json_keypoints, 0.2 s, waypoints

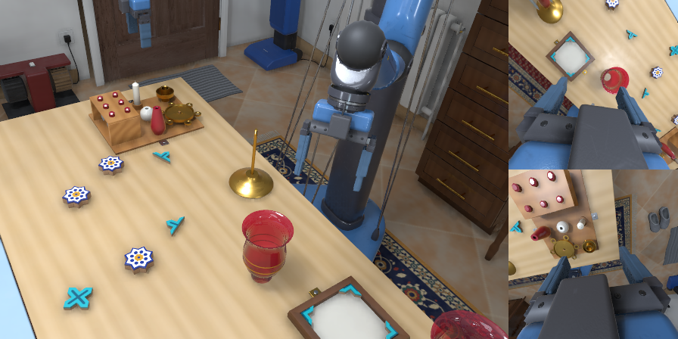R 526 -361 227, 0 0 -100, 0 -100 0, 94. L 487 461 315, 26 22 -94, 64 -77 0, 94. Base. Camera 954 907 843, -44 -63 -64, -85 52 7
{"right": {"points": [526.6, -360.9, 347.0, 526.3, -303.5, 227.1, 526.3, -417.5, 226.8]}, "left": {"points": [455.1, 434.0, 427.6, 523.3, 417.3, 314.8, 450.0, 504.6, 315.2]}, "base": [0.0, 0.0, 0.000]}

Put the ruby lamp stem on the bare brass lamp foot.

{"right": {"points": [524.7, -357.9, 348.9, 524.7, -300.9, 228.9, 524.7, -414.9, 228.9]}, "left": {"points": [453.4, 437.3, 427.0, 521.8, 420.3, 314.3, 448.5, 507.6, 314.3]}, "base": [13.7, -22.9, 0.031]}
